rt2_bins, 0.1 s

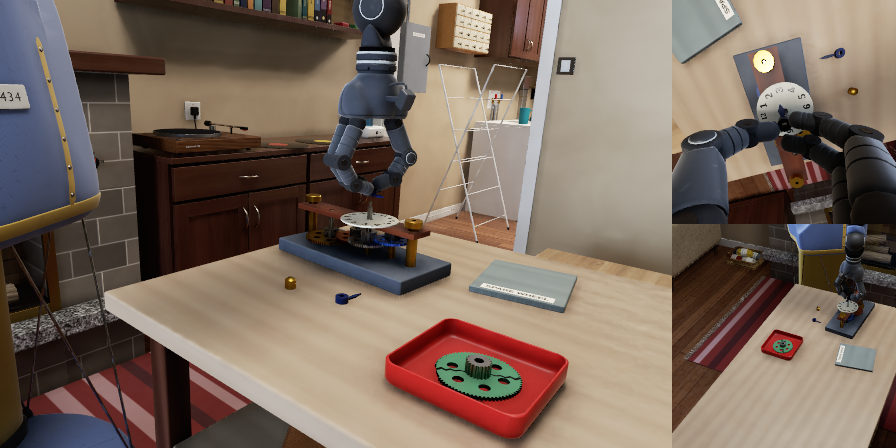R 770 -43 127, 1 0 -100, -79 -61 -1, 5, tips 0 -17 159, 15 15 161, -15 7 158. Camera 845 -823 278, -15 95 -26, 98 17 4

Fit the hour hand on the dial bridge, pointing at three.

0 128 128 126 128 128 128 255 128 128 128 128 128 128 128 128 128
